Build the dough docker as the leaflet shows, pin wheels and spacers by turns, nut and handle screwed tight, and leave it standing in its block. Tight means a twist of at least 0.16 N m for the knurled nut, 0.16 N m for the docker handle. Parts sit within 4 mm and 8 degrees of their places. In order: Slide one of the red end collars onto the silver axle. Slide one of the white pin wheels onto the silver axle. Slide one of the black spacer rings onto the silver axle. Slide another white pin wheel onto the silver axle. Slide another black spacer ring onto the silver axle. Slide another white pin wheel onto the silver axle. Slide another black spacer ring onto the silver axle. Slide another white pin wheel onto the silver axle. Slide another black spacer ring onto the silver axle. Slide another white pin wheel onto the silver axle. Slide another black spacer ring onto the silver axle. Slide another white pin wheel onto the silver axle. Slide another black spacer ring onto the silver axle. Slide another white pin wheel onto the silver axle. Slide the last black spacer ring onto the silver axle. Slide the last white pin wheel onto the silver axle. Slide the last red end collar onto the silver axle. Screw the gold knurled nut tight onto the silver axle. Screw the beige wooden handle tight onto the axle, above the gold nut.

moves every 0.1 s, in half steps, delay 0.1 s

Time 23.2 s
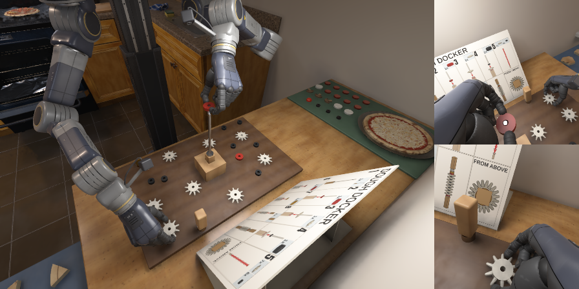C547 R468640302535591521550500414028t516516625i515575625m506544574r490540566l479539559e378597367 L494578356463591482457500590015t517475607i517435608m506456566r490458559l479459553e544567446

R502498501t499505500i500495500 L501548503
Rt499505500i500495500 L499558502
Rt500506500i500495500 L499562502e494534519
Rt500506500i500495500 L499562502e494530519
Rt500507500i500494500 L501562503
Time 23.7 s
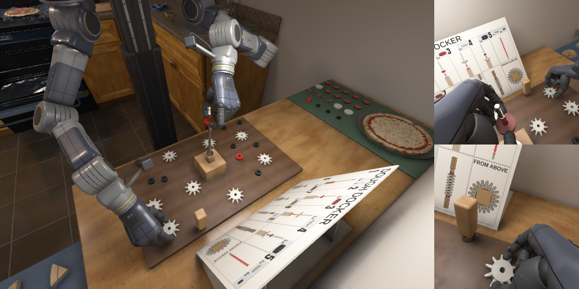C547 R468640302535591521550500414022t515520625i515570626m506544574r490540566l479539559e378597367 L494590356463591482457500590015t517475607i517435608m506456566r490458559l479459553e542576450

R499498502t500507499i500493499 L501562503
R499494502t500508499i500492499 L499562502
R499488502t500509499i500496499 L499562502e488530517
R499474502t500506499i501494499e496488490 L501560503e488526517
R499460502t501510497i502489497m501500498r500500498l500500499 L500556504e487526516
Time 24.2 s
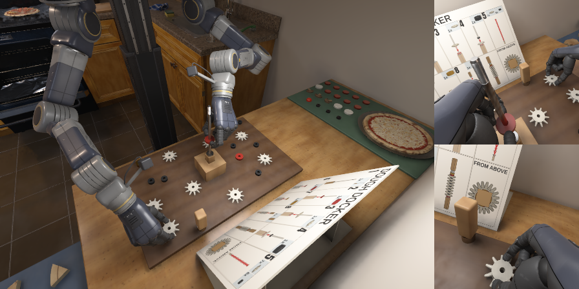C547 R468639302535591521550500414017t515523625i515568626m506544574r490540566l479539559e378597367 L494609355463591482457500590015t517475607i517435608m506456566r490458559l479459553e539585455

R500452504t501513497i502484496m501500497r500500497l501500497 L498546504e488522512
R500452504t501514497m500500497 L499534502e492516508
R499460502m500500497r500500497 L499520502e494508504
R499474502m500500497r500500497l501501498 L499510502
R499486502m500500497l501501498 L501504503
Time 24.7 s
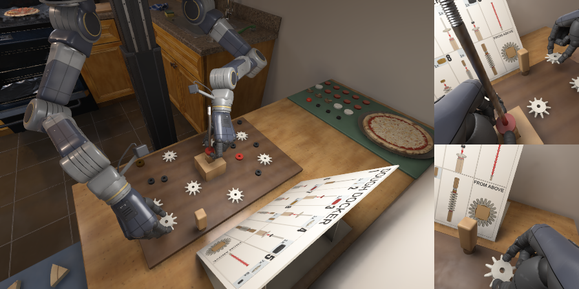C547 R468628302535591520550500414016t515524625i515566626m506544571r490540564l479539557e376593364 L494621356463591482457500590015t517475607i517435608m506456566r490458559l479459553e537591458

Rm500500497r500500497l500500498
Rm500500497l500500498
Rm500500497r500501497l500500498 L499498502t501499499r500500501l500500501
hold
Rm500500497r500501498l500501498
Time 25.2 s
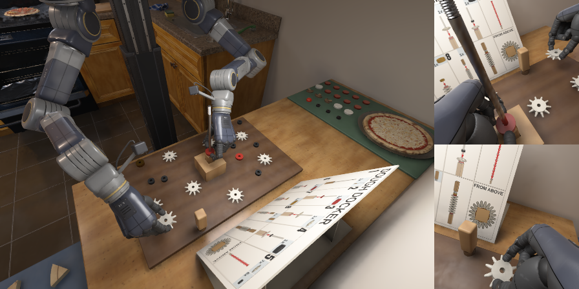C547 R468626302535591521550500414016t515524625i515566626m507544566r490540559l479540553e376592364 L494622356463591482457500590015t517475607i517435608m506456566r490458559l479459553e536591459

R500496504 Li500501499
R502490510m500501498r500501498 L499500502t499500500i500499500r500500499l500500499
R506478518 Lt499502500i500498500
R506468527499500502500 Lt499503500i500497500
R507458534r499502499l500501500 L502498505t499504500i499496500
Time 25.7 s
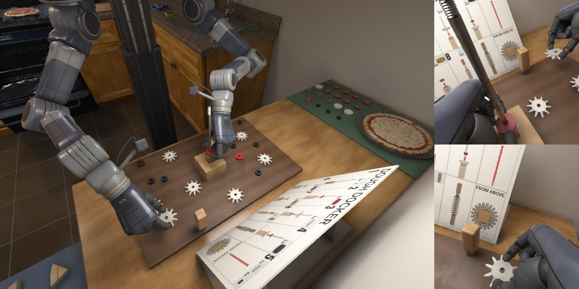C547 R468624304535591521550500414017t515524625i515566626m507545563r490542556l478541551e375592364 L494622356463591482457500590016t517476606i517434608m506456566r490458559l478459553e536591459

R511450540499498502500 L508496508t499506500i499492500m500500502r500500502l500500502
R514446545 L519494512t499503500m500501505r500500503
R514444545500498500500e497484486 L533492520t500501500m500500505r500500504
R512444544500498500500e498480484 L542494533m500500505l500500502
R512446544 L547496548m500500503r500500502
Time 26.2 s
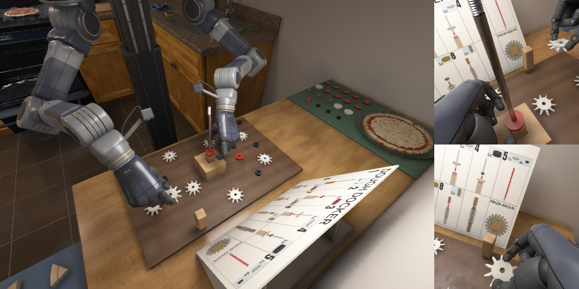C547 R471612313534592520551500414017t515524625i515566626m507545563r490543556l478542551e374590362 L497621357463591482457500590025t516481606i516426608m506456570r490458561l478459555e538591462

R514444545499498502500 L545500563r500500502e509502571
R514444545499496502500 L540508576m500500501l500500502e502506583
R512446544 L534514584m500500501e491510592
R512446544 L530516589r500501501e483508597
R512446544500498500500 L528516592502500501500l501500501e477502599
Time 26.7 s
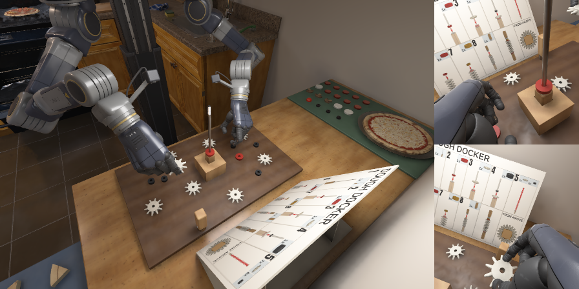C547 R475595326533592520553500415017t515524625i515566626m507545563r490543556l478542551e376584358 L510622376463591482457501590025t516481606i516425608m506456574r490458564l478460558e538593484

R512446544 L528518592r500501501e473494599
R512446544501498503500 L528518592r500501501l501501501e469486598
R512444542 L528518592e466478596
R512446542500498500500 L529518591e463470591
R512450542 L527518590e465458587
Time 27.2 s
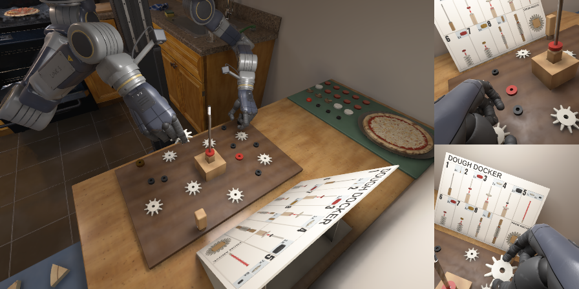C547 R478580338532593521554500416017t515524625i515566626m507545563r490543556l478542551e381576352 L518627401463591482457500590025t516481606i516425608m506456574r490460566l479460559e529591513

R516456539500498500500 L522522581e481438575
R519464536499498502500 L520528565e503426555
R522476531 L517534546e515434532
R523486523 L510536528500498500500e517454512
R520492515 L503532514e518472499
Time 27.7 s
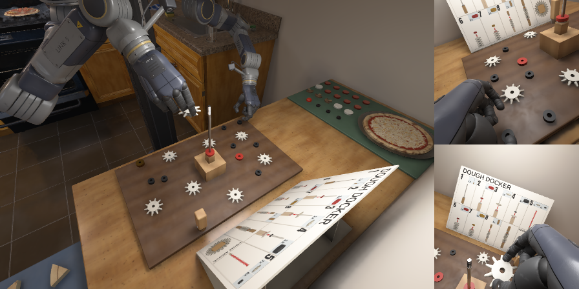C547 R483570348531593520555500416017t515524625i515566626m507545563r490543556l478542551e389567348 L525634421463591482457500590025t516481606i516425608m506456574r490460566l479460559e525575531

R512496512 L498522506e516484494
R506498507 L497512501e512492492
L497504501e507496494
Le502502496
hold
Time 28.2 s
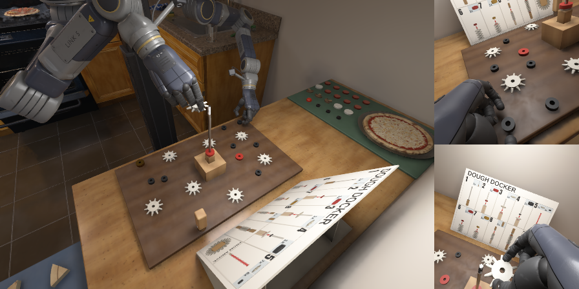C547 R487569351531593520555500416017t515524625i515566626m507545563r490543556l478542551e393565348 L525640423463591482456500590025t516481606i516425608m506456574r490460566l479460559e528570530

hold
hold
R504498506 L498500499t500497500i500504500
R511500511 L498504499t500498500i500503499
R520500515 L499508497t500498500i500503500
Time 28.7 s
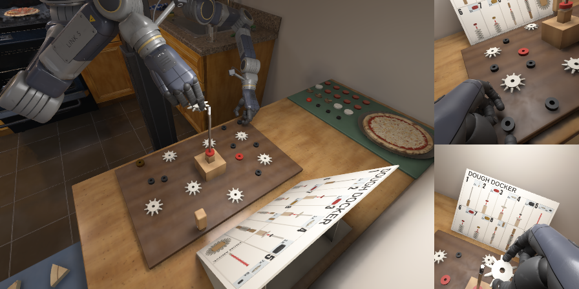C547 R488569351531593520555500416017t515524625i515566626m507545563r490543556l478542551e394565348 L525640422463591482456500590023t516480606i516427608m506456574r490460566l479460559e528571530

R524500519 L499508497i500502499
R523502518 L500508500t500497499i500504499m500500498r500500498l500500499
R518502514 L498506499t500501500i500501500m500501500r500499500l500501500
R511504511 L498506499t501500500i500499500m500500501r500500501
R502508505 L497506501m500500501r500500501
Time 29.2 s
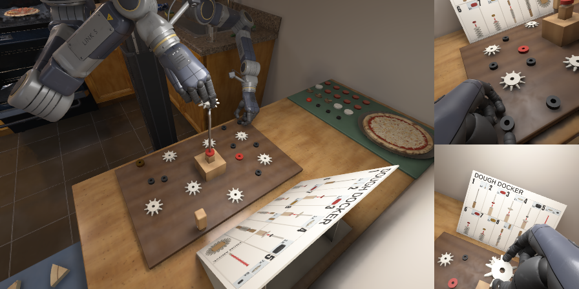C547 R494569355531593520555500416017t515524625i515566626m507545563r490543556l478542551e400565348 L526643422463591482456500590019t516478606i517430607m506457574r490460565l478461559e528572529

R497510501 L497504501t500499500i500499500
R496508500 L497504501
R497506501 L497504501
R497504501
hold
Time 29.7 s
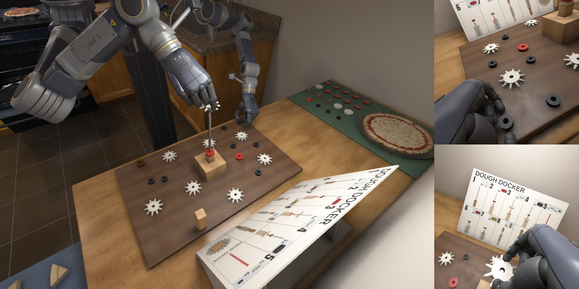C547 R495572356531593521555500416017t515524625i515566626m507545563r490543556l478542551e400566348 L526644422463591482456500590019t517477606i517429607m506456574r490460566l478461559e528573529

L497500501
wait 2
R497504501 Lt500496500i500504500
R497510501 L498502499t501495500
R497524501e488512502 L498500499i501505500
R497540501e485518505 Li500505500
